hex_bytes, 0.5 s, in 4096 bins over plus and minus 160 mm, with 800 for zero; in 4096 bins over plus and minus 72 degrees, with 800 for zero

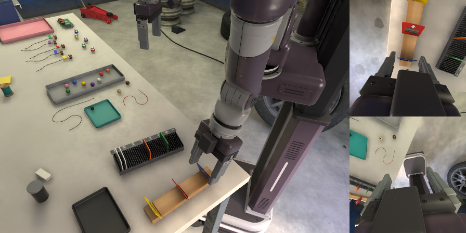R -75 372 774, 0 100 0, 33 0 94, 94. L 83 504 344, -24 95 -17, -59 0 81, 63. Camera 559, 1 69 73, 100 -2 0

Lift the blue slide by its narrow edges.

80080080080080080000080F7FF8038047FE7F2857
